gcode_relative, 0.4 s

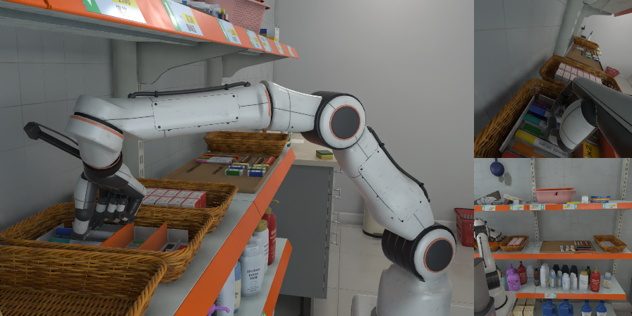R 704 224 27, 31 2 -95, 4 -100 -1, 0, tips 25 52 154, 26 81 157, 9 64 89, -15 61 80, -31 59 73. Base. Camera 227 1009 357, 22 -96 -19, -97 -23 1

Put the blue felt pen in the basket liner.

G91 G1 X-0.2 Y0.0 Z-1.9 A-0.1 B0.0 C-0.5 S0.0
M100 (thumb) -0.8 -5.0 2.6
M100 (index) -0.5 3.4 2.3
